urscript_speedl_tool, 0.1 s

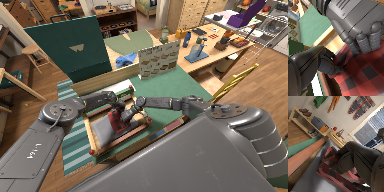R -131 700 248, -30 94 -18, -80 -35 -49, 8, tips 14 22 104, 19 44 106, 2 41 106, -11 42 103, -24 43 92. L -180 702 344, -28 94 -17, -80 -33 -50, 11, tips 16 -24 106, 19 -48 106, 2 -46 105, -11 -43 101, -24 -43 92. Base. Camera 1596, 0 83 56, 100 0 0

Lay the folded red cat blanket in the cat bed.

speedl(in_tool([0.000, 0.000, 0.000, 0.00, 0.00, 0.00]), a=5) # right
rq_move(148) # right
set_thumb([-0.009, -0.114, 0.020]) # right
set_index([0.001, 0.107, 0.008]) # right
set_middle([0.003, 0.075, -0.005]) # right
set_ring([0.006, 0.051, -0.009]) # right
set_little([0.013, 0.062, -0.008]) # right
speedl(in_tool([-0.003, -0.002, 0.000, 0.00, 0.00, 0.00]), a=5) # left
rq_move(148) # left
set_thumb([-0.009, 0.139, 0.020]) # left
set_index([0.005, -0.093, 0.002]) # left
set_middle([0.002, -0.075, 0.003]) # left
set_ring([-0.001, -0.079, 0.000]) # left
set_little([0.008, -0.054, -0.004]) # left
set_base([0.000, 0.000, 0.00])
